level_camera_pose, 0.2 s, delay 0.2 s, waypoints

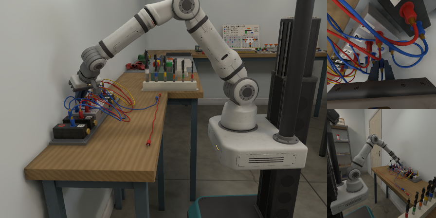R -356 300 1044, -46 75 47, -72 -1 -70, 13. Base. Camera 411, -1 33 94, 100 2 0
R411575511454575547428499430013 B500500500

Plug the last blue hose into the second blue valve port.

R411578511454576547428499430000
